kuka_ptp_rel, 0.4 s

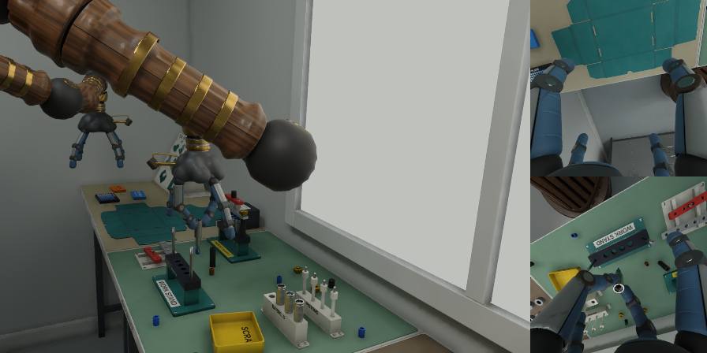R joints 58 60 -95 119 61 -100 73, 565 -211 193, 0 -1 -100, 97 -24 0, 13, tips 0 -16 178, 116 0 177, 0 17 178, -116 0 177. L joints -12 65 63 63 -55 -100 47, 823 446 240, 0 0 -100, 0 -100 0, 195, tips 0 110 179, 110 0 179, 0 -110 179, -110 0 179. Torso joints 535. Camera -232 -817 520, 87 46 -20, 47 -88 4

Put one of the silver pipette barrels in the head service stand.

R: PTP_REL {A1 -6.55, A2 -2.46, A3 -0.84, A4 -2.13, A5 -2.91, A6 0.62, A7 4.68}
R: GRIP(0.6)
L: PTP_REL {A1 -0.12, A2 0.02, A3 -0.03, A4 0.27, A5 -0.04, A6 -0.16, A7 -0.09}
SET_torso({t1 -1.0})
